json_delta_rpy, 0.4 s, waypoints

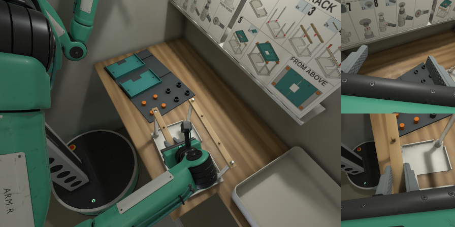R 321 -392 1005, 11 70 -70, 99 -15 0, 21. L 556 154 1233, 75 -45 -48, -54 -84 -6, 110. Base. Camera 137 -609 1610, 34 44 -83, 84 -54 6

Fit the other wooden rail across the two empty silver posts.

{"right": {"position": {"x": -0.1, "y": 0.1, "z": -19.0}, "grip": 0.00}, "left": {"position": {"x": -0.4, "y": -0.1, "z": 0.2}, "rotation": {"roll": -0.1, "pitch": 0.0, "yaw": 0.0}}}
